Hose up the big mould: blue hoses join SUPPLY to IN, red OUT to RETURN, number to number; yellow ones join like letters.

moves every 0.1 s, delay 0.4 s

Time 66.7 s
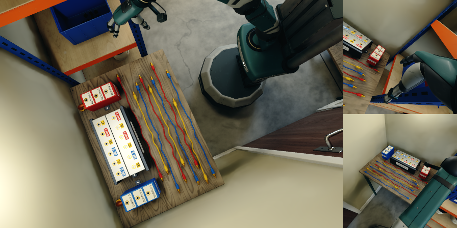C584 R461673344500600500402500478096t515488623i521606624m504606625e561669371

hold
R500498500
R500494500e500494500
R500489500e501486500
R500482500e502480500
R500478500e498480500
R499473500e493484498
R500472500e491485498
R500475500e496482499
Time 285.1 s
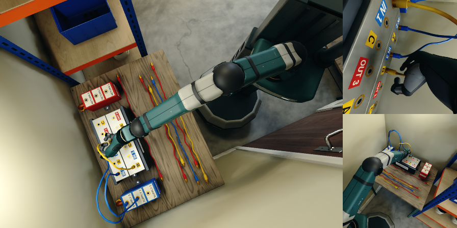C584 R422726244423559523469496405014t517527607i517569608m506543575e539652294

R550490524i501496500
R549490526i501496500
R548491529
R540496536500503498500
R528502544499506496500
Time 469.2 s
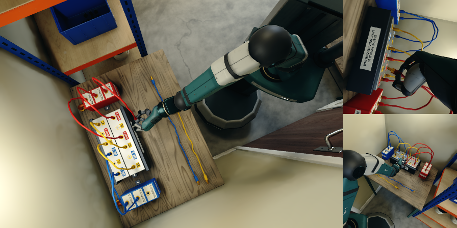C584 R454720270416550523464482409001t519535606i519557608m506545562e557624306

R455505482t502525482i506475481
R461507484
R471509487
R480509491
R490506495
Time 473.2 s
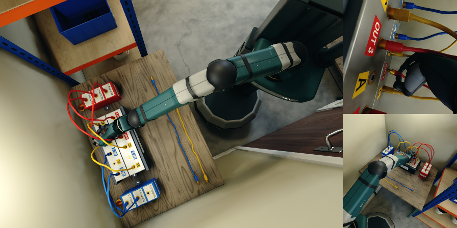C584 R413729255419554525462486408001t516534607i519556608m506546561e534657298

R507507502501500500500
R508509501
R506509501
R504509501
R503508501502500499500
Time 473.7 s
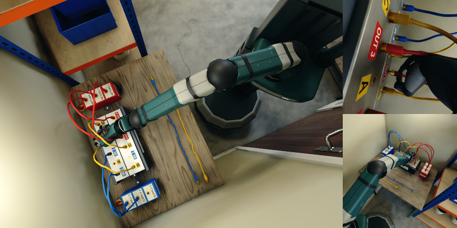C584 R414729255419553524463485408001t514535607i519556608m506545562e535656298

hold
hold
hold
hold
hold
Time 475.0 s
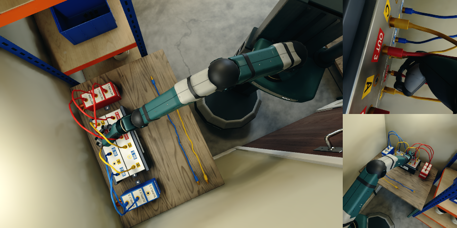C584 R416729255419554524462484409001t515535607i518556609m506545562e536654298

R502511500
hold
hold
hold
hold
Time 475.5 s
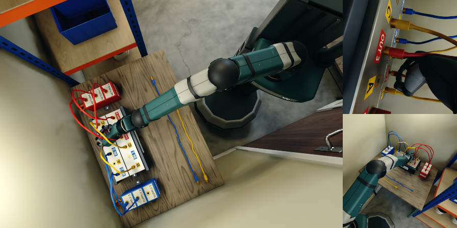C584 R416730255419554524462484409001t515535607i518556609m506545562e535655298

R501509501
hold
hold
R501508501t506522486i505481486m500500503
Rt504507496i502495495m500499506
R501507501t503497499i500507499m500497509
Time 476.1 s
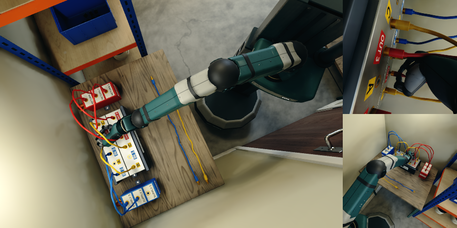C584 R416730255419554524462484409001t515535607i518556609m506545562e535655298

Rt503495500i499508499m500499505
R500504501504499499500t502494501i499508500m500500506
R499500501505499498500t501496500i499506500
R497495502506499497500t500499499i499505500m500500502
R496492502506499496500m500501502
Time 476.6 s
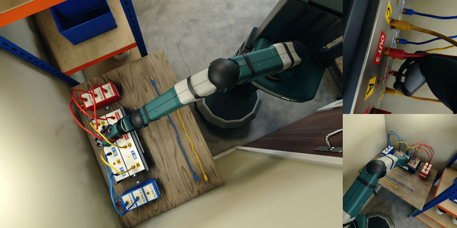C584 R416730255420555524462485409002t517533607i518559607m506542570e535655298

R496491502505499496500
R497490501504499497500
R498492501m499501502
hold
Ri500501501
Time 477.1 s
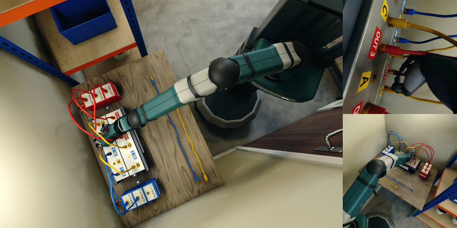C584 R416729256423558527463493407009t518529606i518565607m507543574e536654298

hold
R499497500i500500501
Rt500505500i500496500m501500500
R498496500i501495499
R498495500t500504500i501494499
Ri501495500
Ri500496500
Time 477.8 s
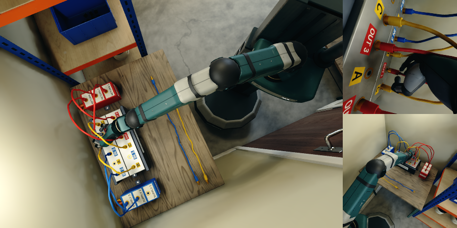C584 R415728256424558528463496407010t518529606i518566608m506544575e536653298

Rt500501500i500496500m499500500
Rt500502500i499500500
Rt500503500
Rt500504500i500502500
hold
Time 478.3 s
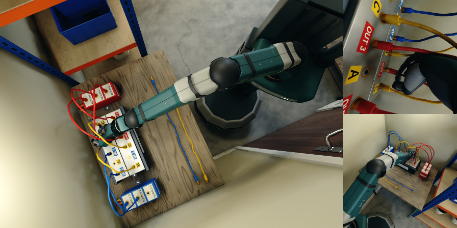C584 R415726256424558528463496407001t518534606i519558608m507544575e536653298

Rt500503500
Rt500504500
hold
Rt500504499
Rt500504499
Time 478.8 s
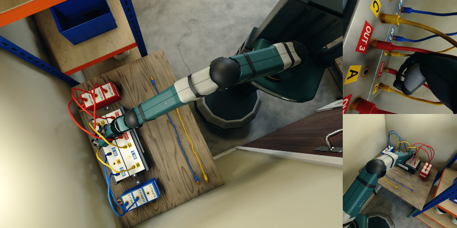C584 R415726256424558528463496407000t518537606i519557607m506544575e536653298

Rt500500499
Rt500498499
Rt500495499i499502500
Rt500495500
Rt500496500i499503500
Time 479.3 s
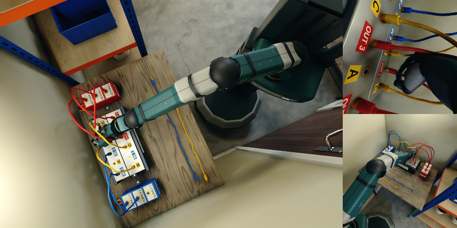C584 R415726256424558528463496407000t517539607i519558608m506544575e536653298

hold
Ri500502500m501500500
hold
R500500500500500499500
hold
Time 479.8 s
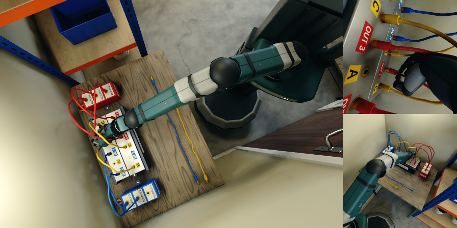C584 R415726256424558528463496407001t517535606i518559608m506544575e536653298

Ri499501501
Rm499499499
hold
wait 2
R499499500t500505500i501495500m500500501
hold
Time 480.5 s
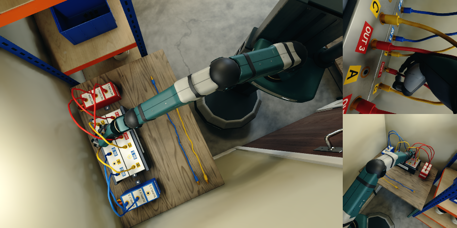C584 R415726256424559528463497407004t518533606i518561608m507544574e536653298

Ri501494499m500501501
Ri500494500
Ri500494499
Rt500502499i500500499
Rt500504499
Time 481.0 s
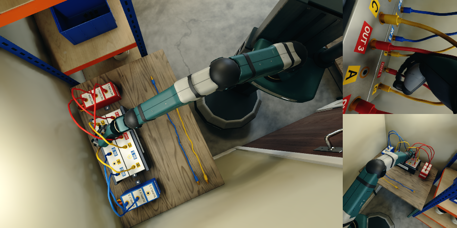C584 R415726255424559528463497407000t517536607i519557608m506543574e536653298

Rt501505496i502493496m500500499
Rt502512492i503485492m500500497
Rt502514491i503483490
Rt502517489i503482488m500500497
Rt502520486i504480485m500500497
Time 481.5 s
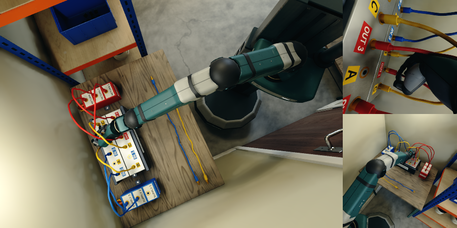C584 R415726255424559528463497407000t517537607i519556608m506544574e536653298

Rt503523484i505478483m500500497
Rt504525481i506476480m500500497
Rt504528478i506474477m500500497
Rt505529477i507473476m500500497
R501502501m500500497
R502505501m500500497
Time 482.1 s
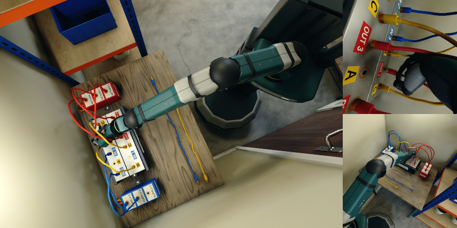C584 R415726255424559528463496407000t518537606i519553608m506544570e536653298

R502507501m500500497
R501509501m500500497
R501514501m500501498
R501520501
R501524501
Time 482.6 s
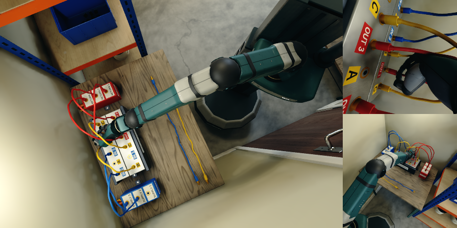C584 R415726255424559528463496407000t518538606i519554608m506544565e536653298

R500527501
R500524501
hold
hold
R500518501t504526480i506475479m500499501
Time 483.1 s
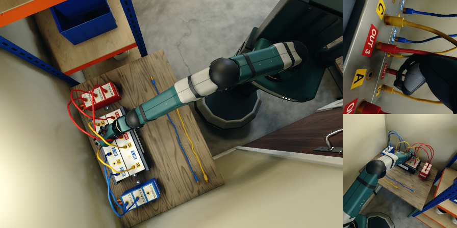C584 R415728255423558527463495407000t517538606i519554608m506545563e535655298

R500511501t502513491i503488491m500499505
R500505501t501497499i500505499m500499508
R500500502t500490502i499512500m500499509
R499498501t500489503i498513501
R499497501t500490503i498512501m500500506
R503494499t500497499i498509500
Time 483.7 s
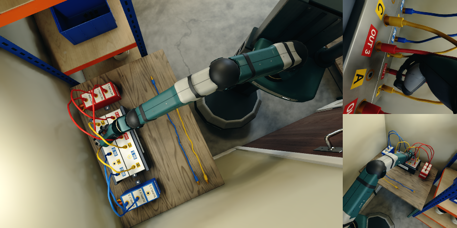C584 R415728255424559527463495407000t517538606i519554608m506544564e535654298

R508490498500499501500m500501504
R516486499t500502499
R524485502500499500500
R531489506m500500499
R534495510i500500501
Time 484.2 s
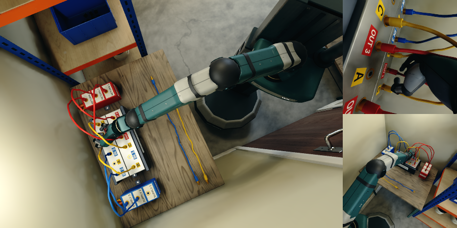C584 R416728256424559528463497407013t517527608i517567607m506543574e536653298

R535498512i500499501
R535499512i500498501
R535498512i500496500m500500499
R534499513
R535498512501499500500
